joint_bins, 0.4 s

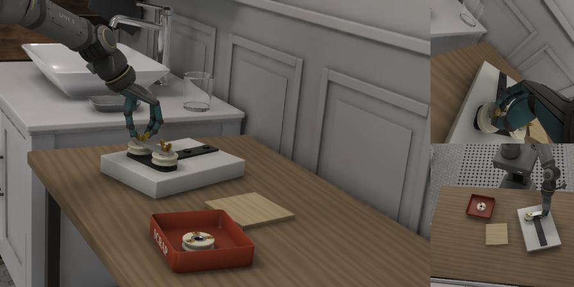R joints -56 29 -12 87 -25 38 53, 470 357 945, -1 0 -100, 99 16 -1, 20, tips 9 22 104, 20 55 106, 6 55 106. Torso joints 499. Base. Camera 318 -1103 1390, 20 93 -30, 98 -19 8

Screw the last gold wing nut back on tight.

111 171 107 64 138 212 213 19 132 130 128 128 128 128 128 128 128 128 128 128 128
